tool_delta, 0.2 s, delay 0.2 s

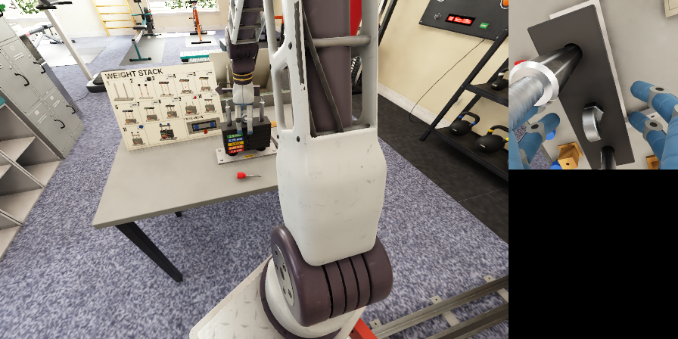R -33 387 608, 2 100 -2, 0 2 100, 78, tips 18 -47 146, 18 47 146, -18 48 146, -18 -47 147. Base. Head -41 46. Camera 1329, 0 72 69, 100 0 0

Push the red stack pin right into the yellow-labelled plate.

R499499439500500500501t500499500i500500500m500500500r500500500 B500500500
